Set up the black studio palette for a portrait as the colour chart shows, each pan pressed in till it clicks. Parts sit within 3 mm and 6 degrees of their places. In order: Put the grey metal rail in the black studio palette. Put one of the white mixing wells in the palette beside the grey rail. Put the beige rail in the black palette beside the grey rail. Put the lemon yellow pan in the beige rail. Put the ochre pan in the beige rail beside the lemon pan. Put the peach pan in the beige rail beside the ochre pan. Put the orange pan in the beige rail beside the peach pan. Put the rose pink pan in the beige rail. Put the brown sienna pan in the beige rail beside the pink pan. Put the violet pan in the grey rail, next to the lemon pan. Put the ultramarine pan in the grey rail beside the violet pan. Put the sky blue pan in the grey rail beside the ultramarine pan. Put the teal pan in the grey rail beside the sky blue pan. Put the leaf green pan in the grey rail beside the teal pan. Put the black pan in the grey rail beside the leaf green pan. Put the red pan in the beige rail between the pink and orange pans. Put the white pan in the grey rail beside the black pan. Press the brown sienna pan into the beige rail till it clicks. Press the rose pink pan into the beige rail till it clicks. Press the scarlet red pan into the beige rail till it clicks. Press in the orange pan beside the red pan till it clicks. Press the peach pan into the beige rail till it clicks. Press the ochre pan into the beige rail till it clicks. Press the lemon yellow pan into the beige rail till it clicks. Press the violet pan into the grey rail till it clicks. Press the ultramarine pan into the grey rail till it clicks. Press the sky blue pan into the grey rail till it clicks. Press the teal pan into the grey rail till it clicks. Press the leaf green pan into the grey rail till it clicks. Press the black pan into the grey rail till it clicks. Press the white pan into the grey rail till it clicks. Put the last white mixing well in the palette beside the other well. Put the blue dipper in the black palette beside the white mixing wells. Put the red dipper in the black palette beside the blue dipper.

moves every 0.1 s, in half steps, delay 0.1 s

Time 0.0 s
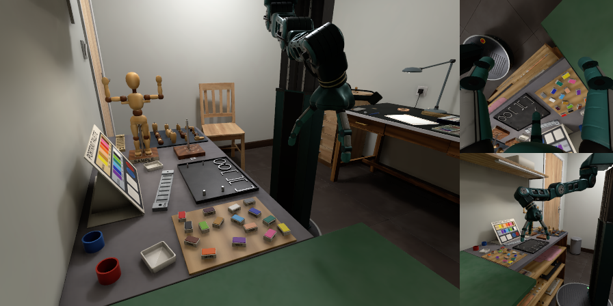C521 R560549403500600500425500434148t500416653i573542653m427542653e548482457

hold
R483508495497506501500t500506500i495497500m505497500
R457520488494518504500t500512500i490494500m510494500
R427532483491530505500t500511500i490494500m510494500
R405540483491536507500t500509500i491495500m509495500
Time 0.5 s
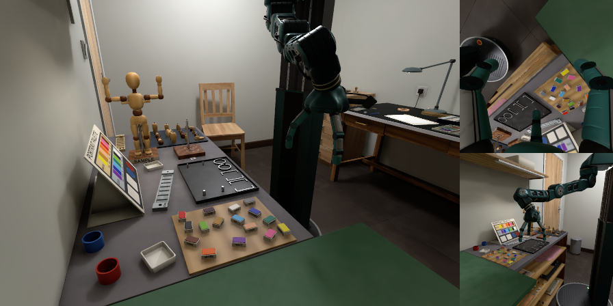C521 R552553401498600497418497443130t500427653i563537653m437537653e544486458

R392544483488540508500t500506500i491495500m509495500
R390544487488540508500t500505500i491495500m509495500
R391542494488540508500t500505500i491495500m509495500
R392538499488542508500t500507500i491495500m509495500
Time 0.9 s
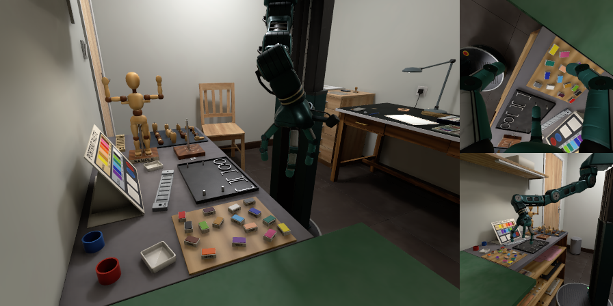C521 R530561398491599491406489469109t500434653i553531653m447531653e533493462

R389540504488542508500t500508500i490494500m510494500
R389538509490540509500t500508500i490494500m510494500
R389538515490540509500t500508500i490494500m510494500
R389536519490540509500t500508500i490494500m510494500
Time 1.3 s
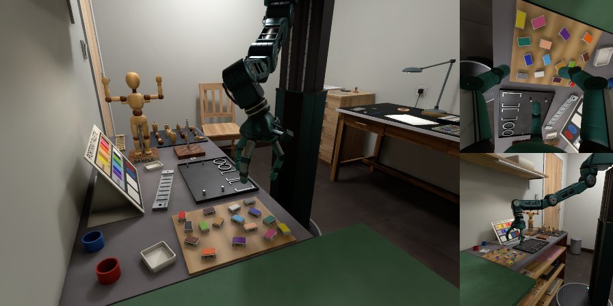C521 R507569400482598488402482499084t500444653i541524653m459524653e523500468

R391534525488540508500t500508500i489494500m511494500
R393530530487542510500t500509500i489494500m511494500
R394530537490542509500t500512500i489494500m511494500
R395528541490540509500t500512500i495497500m505497500
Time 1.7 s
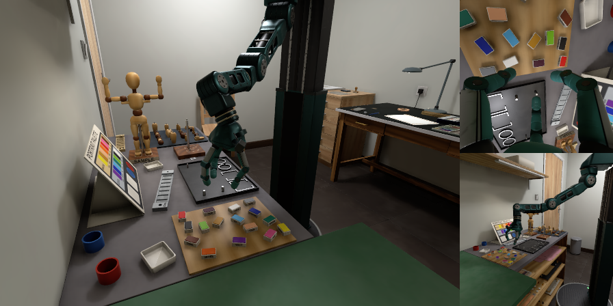C521 R485576406473595487407478529057t500456653i529517653m471516653e515507476

R397528547490540509500t500513499i495497499m505497499
R401528553490540509500t500507499i498499499m502499499
R401524557487540510500t500510497i484491494m516491494
R403524562487540510500t500502500i499499500m501500500
